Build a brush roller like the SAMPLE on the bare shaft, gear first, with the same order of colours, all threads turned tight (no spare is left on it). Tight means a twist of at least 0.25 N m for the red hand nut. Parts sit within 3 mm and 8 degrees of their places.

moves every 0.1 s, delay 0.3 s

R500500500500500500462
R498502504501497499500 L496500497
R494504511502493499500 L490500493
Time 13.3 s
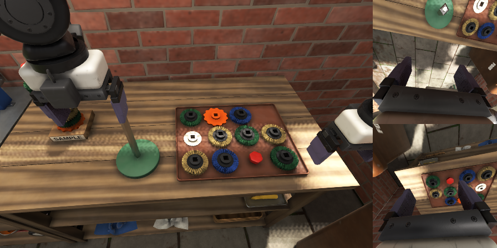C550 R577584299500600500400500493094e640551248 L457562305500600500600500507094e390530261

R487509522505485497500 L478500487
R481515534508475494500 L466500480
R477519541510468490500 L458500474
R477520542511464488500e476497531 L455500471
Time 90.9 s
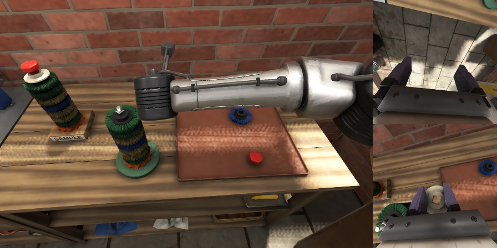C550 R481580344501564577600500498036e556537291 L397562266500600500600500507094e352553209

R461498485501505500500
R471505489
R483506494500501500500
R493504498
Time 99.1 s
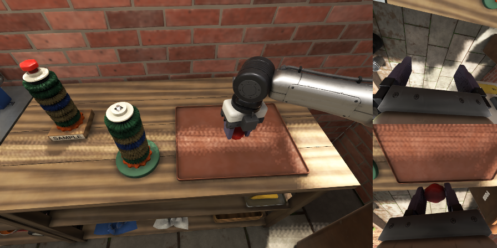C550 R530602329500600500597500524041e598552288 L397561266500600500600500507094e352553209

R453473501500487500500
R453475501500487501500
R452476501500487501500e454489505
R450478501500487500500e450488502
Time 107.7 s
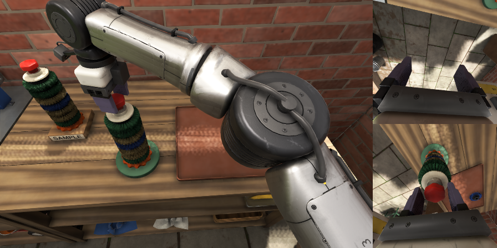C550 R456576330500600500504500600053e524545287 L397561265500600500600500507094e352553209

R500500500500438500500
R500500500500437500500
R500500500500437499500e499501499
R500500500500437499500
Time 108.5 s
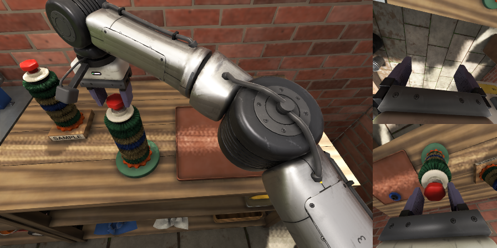C550 R456576330500600500401500485053e524547287 L397561265500600500600500507094e352553209

R500500500500438500500
R500500500500438500500
R500500500500437500500e499500500
R500500500500437500500
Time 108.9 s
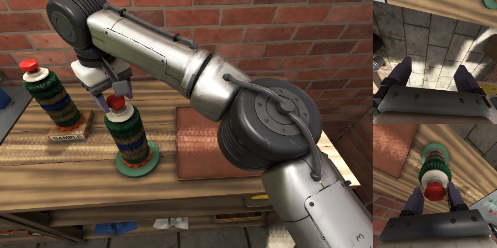C550 R456576330500600500450500413053e524548288 L397561265500600500600500507094e352553209

R500500500500438500500
R500500500500438500500
R500500500500438500500e499499500
R500500500501438500500
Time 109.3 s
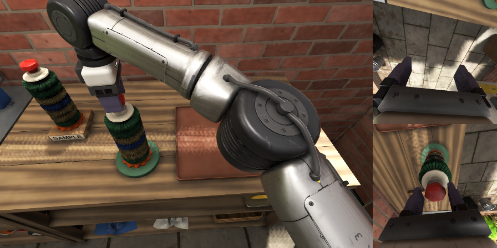C550 R457576330500600500537500407053e524549288 L397560265500600500600500507094e352553209

R500500500501438500500
R500500500500441500500
R500500500500447500460
R500500500500464500460e499497500
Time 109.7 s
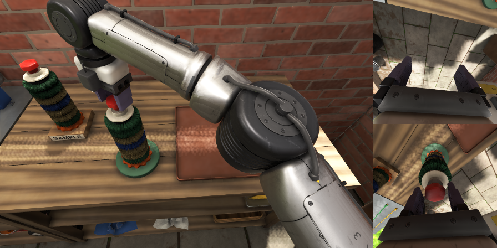C550 R457576330500600500596500471053e524549288 L397561266500600500600500507094e352553209

R500500500500485500460
R500499500500497500500
R500500500500500500460
R500500500500500500490
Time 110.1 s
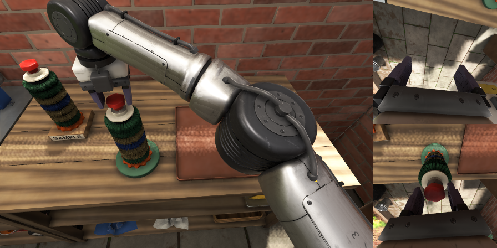C550 R457576330500600500597500523044e524549288 L397561265500600500600500507094e352553209

R500500500500502500490
R500500500500517500490
R500500500500536500500
R500500500500551500500
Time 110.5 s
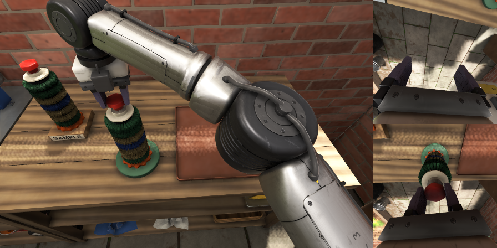C550 R456576330500600500597500522041e524549288 L397561265500600500600500507094e352553209

R500500500500559500500
R500500500500562500500e499497500
R500500500500562500500
R500500500500562500500
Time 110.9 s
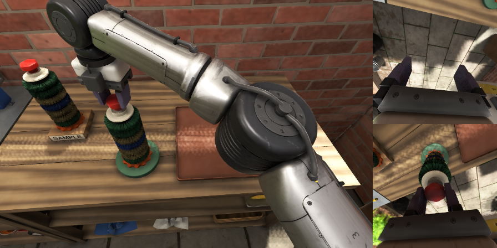C550 R456576330500600500591500458041e524549288 L397561265500600500600500507094e352553209

R500500500500562500500e501496499
R500500500500563500500
R500500501500563500500
R500500501500562500500
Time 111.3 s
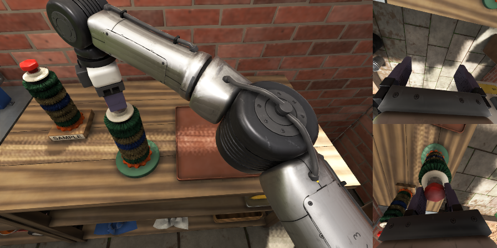C550 R457576330500600500524500403041e524548288 L397561265500600500600500507094e352553209

R500500501500562500500
R500500501500562500500e500497499
R500500501500563500500
R500500501500563500500
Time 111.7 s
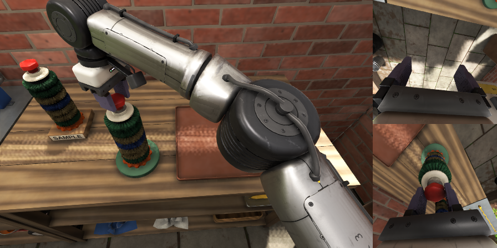C550 R456576330500600500439500420041e524548288 L397561265500600500600500507094e352553209

R500500501500563500500e501497499
R500500501500562500500
R500500501500562500500
R500500501500563500500
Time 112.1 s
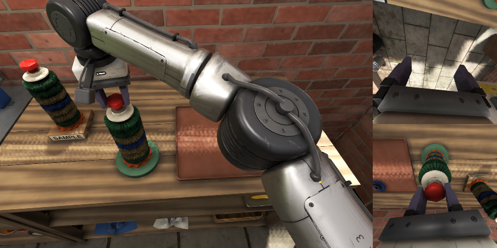C550 R456576330500600500400500498041e524547287 L397560265500600500600500507094e352553209

R500500501501563500500e501496499
R500500501501562500500
R501500501500562500500
R501500501500559500500e501496499
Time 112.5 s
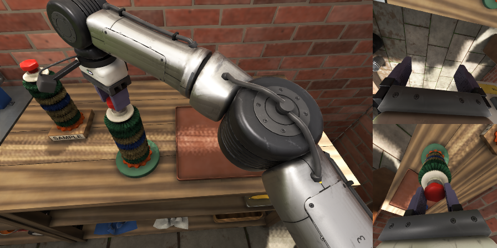C550 R456576330500600500436500577041e524546287 L397561266500600500600500507094e352553209

R501500501500553500500
R500500501500536500500
hold
hold
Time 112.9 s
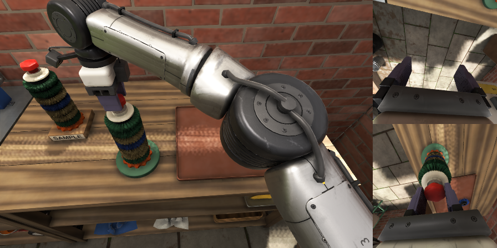C550 R456576330500600500514500599041e524545287 L397561265500600500600500507094e352553209

R501500500500500500500
hold
hold
R500500501500500500512
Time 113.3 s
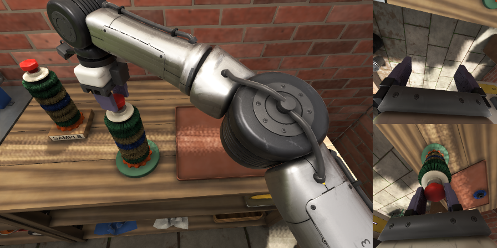C550 R456576330500600500528500596041e524545287 L397560266500600500600500507094e352553209

hold
hold
R500500500
R500500499500498500500
R500500499500483500500
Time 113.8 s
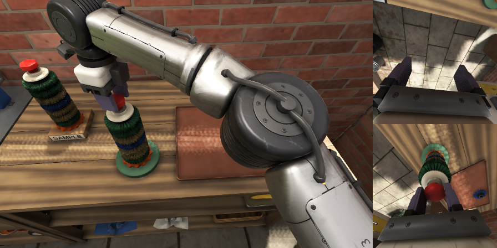C550 R456576331500600500528500596051e524545287 L397561266500600500600500507094e352553209

R500500500500463500500
R500500501500448500500
R500500500500441500500e500500500
R500500500500439500500
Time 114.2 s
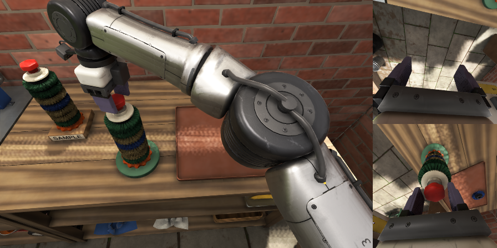C550 R456576330500600500512500599053e524545287 L397561265500600500600500507094e352553209

R500500500500438500500
R500500500500438500500
R500500500500437500500e500501500
R500500500500438500500
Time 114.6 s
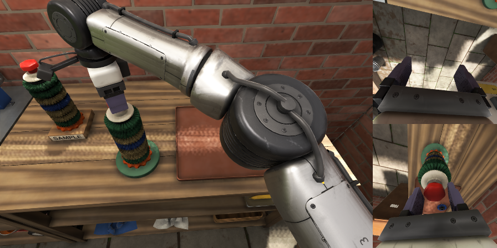C550 R457576330500600500434500575053e524546287 L397561265500600500600500507094e352553209

R500500500500438500500
R500500500500438500500
R500500500500437500500e500500500
R500500500500437500500
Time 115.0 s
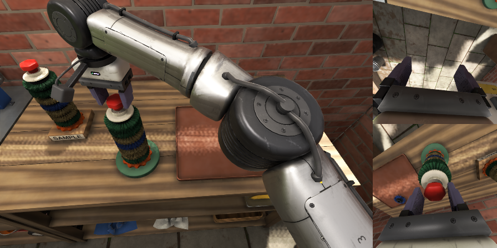C550 R457576330500600500400500495053e524547287 L397561265500600500600500507094e352553209

R500500500500438500500
R500500500500438500500
R500500500500438500500e500500500
R500500500500438500500
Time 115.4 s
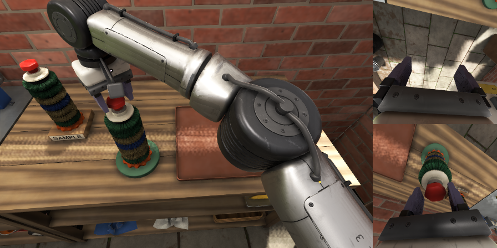C550 R457576330500600500442500419053e524548287 L397560265500600500600500507094e352553209

R500500500500437500500
R500501500500437500500
R499500500500438500500e500500499
R500500500500438500500
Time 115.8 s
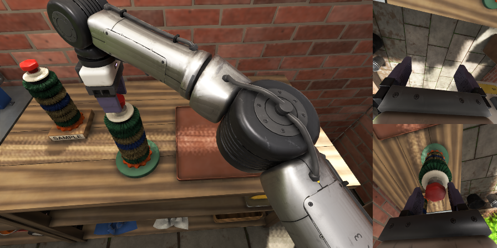C550 R457576330500600500527500404053e524549288 L397560266500600500600500507094e352553209

R500499500500438500500
R500500500500441500500
R500500500500447500460e502499499
R500500500500464500460
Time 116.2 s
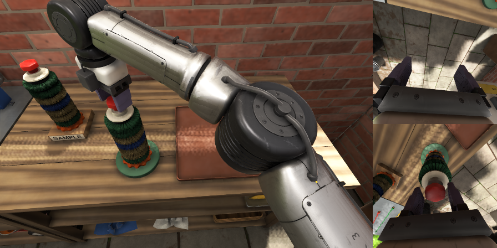C550 R457577330500600500592500462053e523550288 L397561266500600500600500507094e352553209

R500500500500485500460
hold
hold
R500500500500500500460
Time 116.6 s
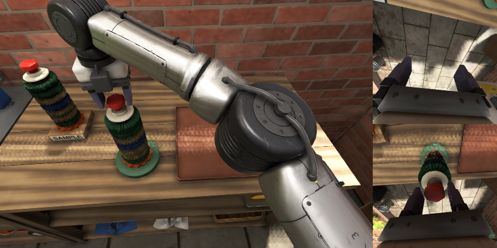C550 R457576330500600500597500524053e523549288 L397561265500600500600500507094e352553209

R500499500500501500490
R500499500500517500490
R500500500500537500490
R500500500500552500500
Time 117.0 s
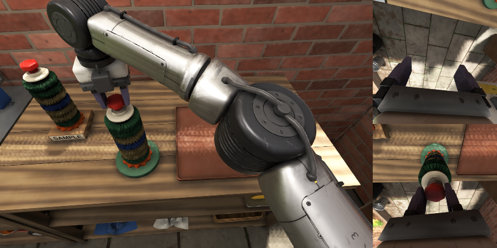C550 R456577330500600500597500524041e523549288 L397561265500600500600500507094e352553209

R500500500500559500500e501497500
R500500500501561500500
R500500500501562500500
R500500500500562500500
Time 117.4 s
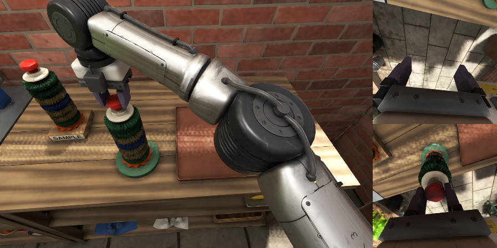C550 R456577330500600500595500469041e523549288 L397561266500600500600500507094e352553209

R500500500500563500500e500497499
R499500500500563500500
R499500501500562500500
R499500501501562500500
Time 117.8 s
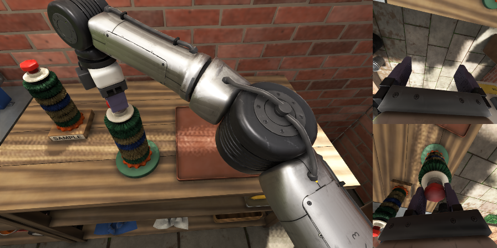C550 R457577330500600500536500407041e524549288 L397561265500600500600500507094e352553209

R499500501501562500500e501496499
R500500501500562500500
R500500501501563500500
R500500501501563500500
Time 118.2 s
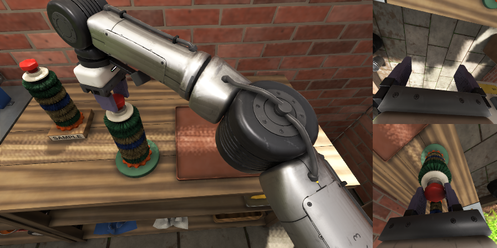C550 R456577330500600500449500414041e523548288 L397561265500600500600500507094e352553209

R500500501500563500500e498497500
R500500501500563500500
R500500501501562500500
R500500501500562499500e498496498
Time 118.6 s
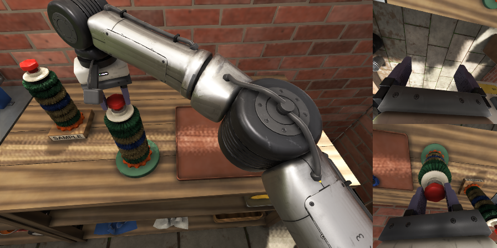C550 R456577330500600500401500486041e524547287 L397561265500600500600500507094e352553209

R500500501500563500500
R500500501500563500500
R500500501500562499500
R501500501500559500500e501496499
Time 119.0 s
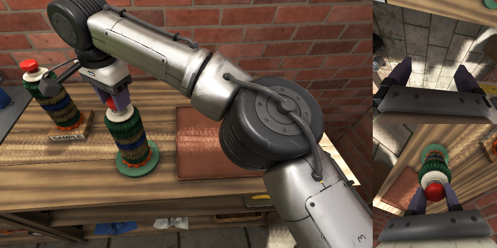C550 R456577330500600500428500569041e524546287 L397561265500600500600500507094e352553209

R501500501500553500500
R501499501500535500500
R501499501500516500500
hold
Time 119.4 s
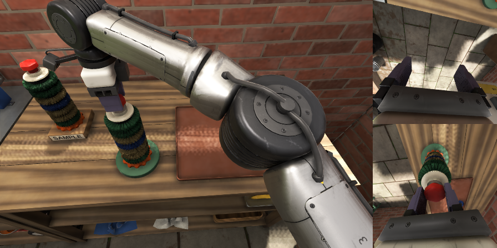C550 R456577330500600500505500600041e524545287 L396561266500600500600500507094e352553209

hold
R501499500500499500512
hold
hold
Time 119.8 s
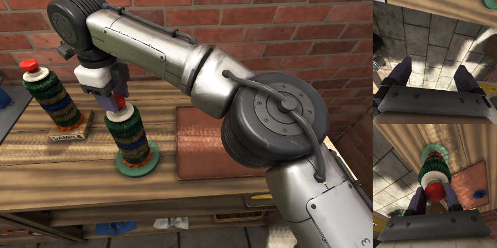C550 R456577330500600500528500596041e524545287 L397560265500600500600500507094e352553209

hold
hold
hold
R499500500500499500500
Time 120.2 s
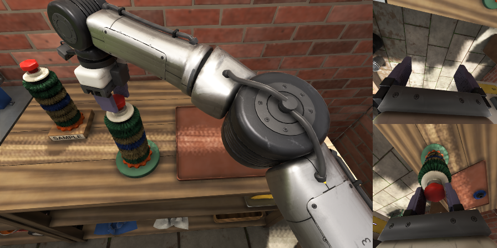C550 R457577330500600500527500596053e524545287 L397560266500600500600500507094e352553209

R499501500500483500500
R500501500500463500500
R500500500500448500500e499502501
R500499500500441500500
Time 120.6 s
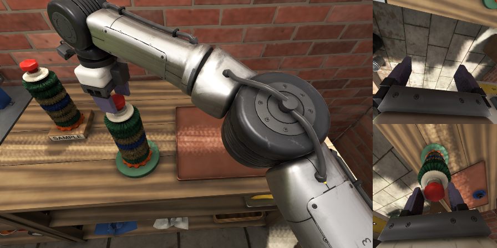C550 R456577330500600500519500598053e524545287 L397560265500600500600500507094e352553209

R500500500500439500500
R500501500500438500500e499501501
R500500500500438500500
R500500500500437500500
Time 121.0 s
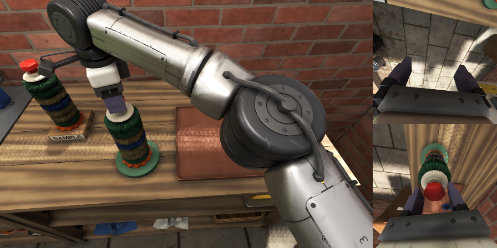C550 R456577330500600500442500582053e524547287 L397561265500600500600500507094e352553209

R500501500500438500500
R500500500500437500500e499501500
R500499500500438500500
R500500500500438500500
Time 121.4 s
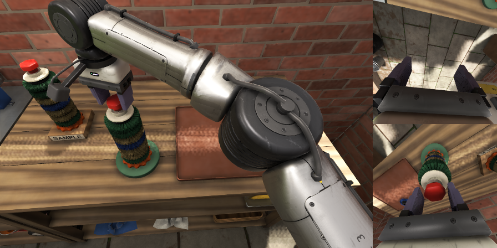C550 R456577330500600500400500506053e524548288 L397561265500600500600500507094e352553209

R499500500501438500500e498501501
R499500500500437500500
R500500500500437500500
R500501500500437500500e500500500
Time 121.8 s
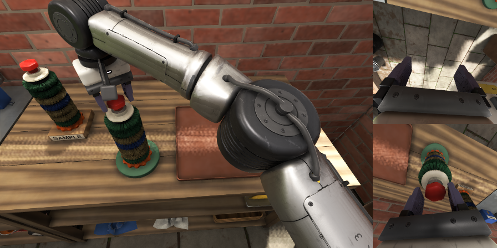C550 R456577330500600500433500426053e524548288 L397561265500600500600500507094e352553209

R500500500500438500500
R500499500500438500500
R500500500500438500500
R500500500501438500500e501500501
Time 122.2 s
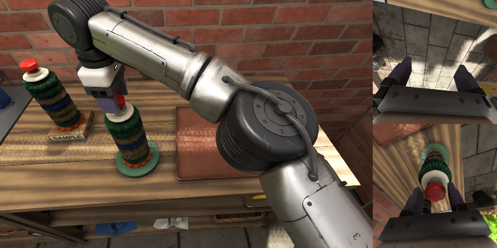C550 R456577330500600500517500401053e523548287 L397561265500600500600500507094e352553209

R500500500501438500500
R500500500500438500500
R500500500500441500500
R500500500500446500460e500499500
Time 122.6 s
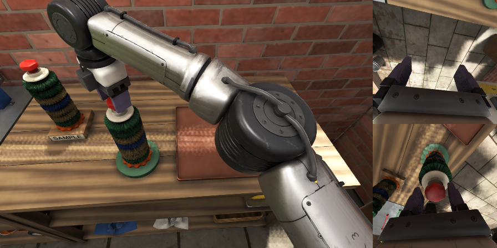C550 R456577330500600500587500451053e524549288 L397560265500600500600500507094e352553209

R500500500500464500460
R500500500500485500460
R500500500500497500460
R500500500500500500490
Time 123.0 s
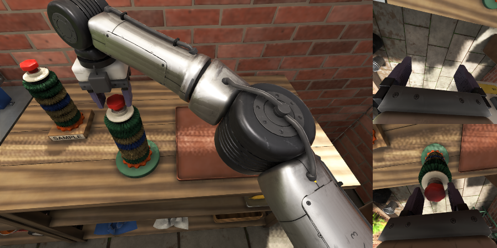C550 R456577330500600500598500522051e523550288 L397561265500600500600500507094e352553209

R500500500500500500490
R500500500500501500490
R500500500500517500490
R500500500500537500500
R500500500500552500500
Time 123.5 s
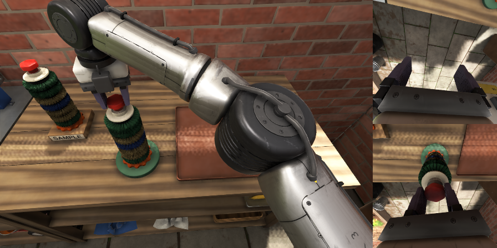C550 R456577330500600500597500524041e523550288 L397561265500600500600500507094e352553209

R500500500500558500500e499497500
R500500500500561500500
R500500500500563500500
R499500500500563500500e500498499
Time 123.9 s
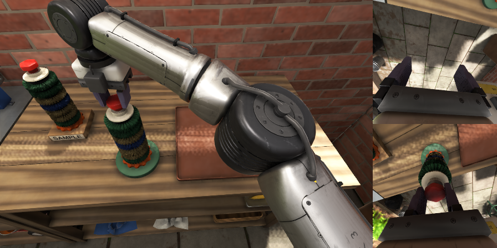C550 R456577330500600500595500470041e523550288 L397561265500600500600500507094e352553209

R499500500500562500500
R499500500500562500500
R499500500500562500500e500498499
R499500501500563500500
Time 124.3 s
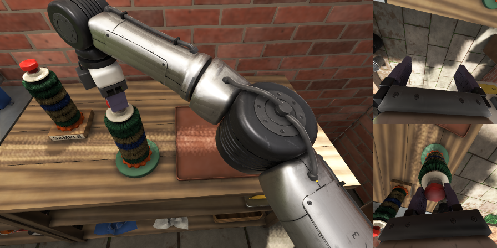C550 R457577330500600500536500407041e524549288 L397561265500600500600500507094e352553209

R499500501500563500500
R499500501500563500500e500497499
R499500501500562500500
R499500501501562500500
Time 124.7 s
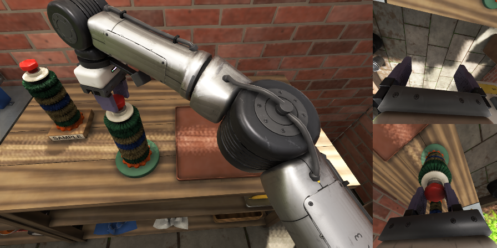C550 R457577330500600500450500414041e523548288 L397561265500600500600500507094e352553209

R499500501501563500500
R500500502501563500500e500497499
R500500502500563500500
R500500502500562500500
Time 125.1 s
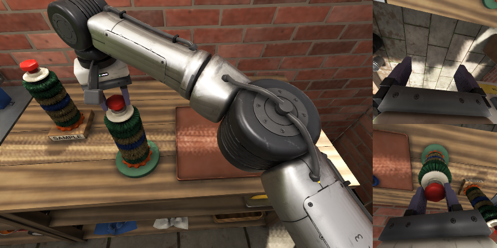C550 R456577330500600500401500485041e524548288 L397561265500600500600500507094e352553209

R500500502501563500500e499496500
R500500501501563500500
R500500501500563500500
R501500501500558500500e500497500
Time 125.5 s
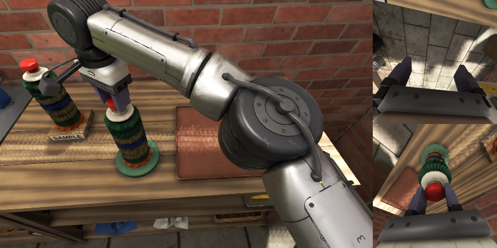C550 R456577330500600500427500568041e524546287 L397560265500600500600500507094e352553209

R501500501500553500500
R501500501500536500500
hold
hold
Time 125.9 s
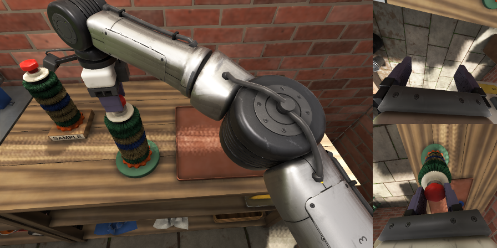C550 R456577330500600500505500600041e524545287 L397561265500600500600500507094e352553209

hold
R501500500500500500512
hold
hold
hold
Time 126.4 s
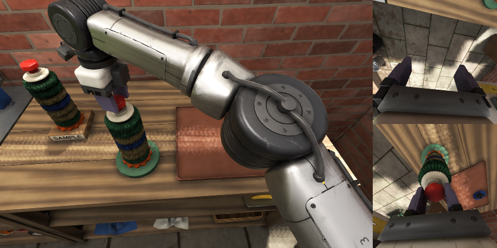C550 R456577330500600500527500596041e524545287 L397561266500600500600500507094e352553209

hold
R499500500
R499500500500493500500
R500500500500474500500
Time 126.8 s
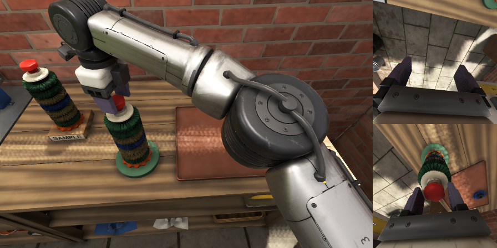C550 R456577330500600500527500596053e524545287 L397561265500600500600500507094e352553209

R500500500500455500500e499500500
R500500500500444500500
R500500500500439500500
R500500500500437500500
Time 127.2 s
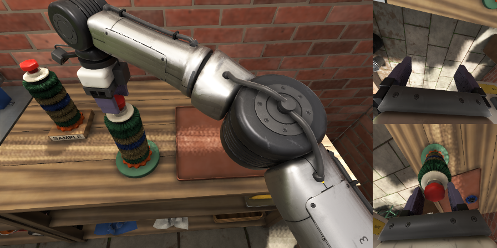C550 R456577330500600500493500600053e524546287 L397561265500600500600500507094e352553209

R500500500500437500500e499501500
R500500500500438500500
R500500500501438500500
R500500500500438500500
